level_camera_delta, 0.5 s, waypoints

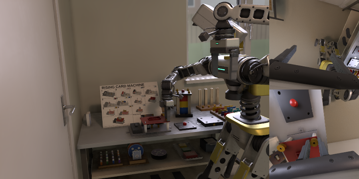R 178 448 1327, 0 100 0, 18 0 -98, 25. L 306 114 791, 0 100 0, -14 0 99, 110. Base. Camera 1293, -1 19 98, 100 6 0

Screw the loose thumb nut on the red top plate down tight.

R500500500500513500475 L500500500 B500500500
